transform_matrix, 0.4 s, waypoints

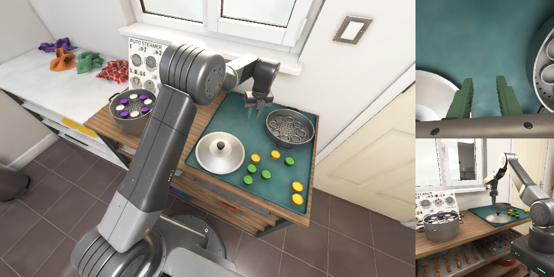R -148 -647 898, 0 0 -100, -91 -42 -1, 30. Base. Camera -145 -72 1446, 21 -55 -81, -93 -36 0
matrix: 0.419 -0.908 0.004 -0.148 -0.908 -0.419 0.004 -0.647 -0.002 -0.006 -1.000 0.898; gripper: 0.030
base: 0.000 0.000 0.000

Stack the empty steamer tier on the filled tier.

matrix: 0.316 -0.949 0.001 -0.220 -0.949 -0.316 0.005 -0.672 -0.005 -0.003 -1.000 0.873
